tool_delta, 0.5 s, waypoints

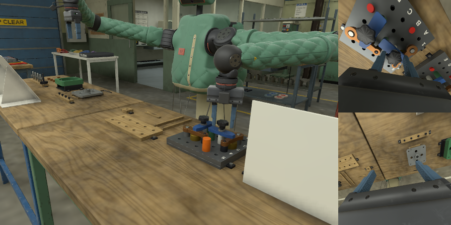R -487 20 1319, 0 100 0, -64 0 77, 110. L 182 282 764, 0 100 -1, 95 0 -30, 47. Base. Camera 382, 0 31 95, 100 -1 0

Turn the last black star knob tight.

R500500500500500500500 L500500500499500370500 B500500499
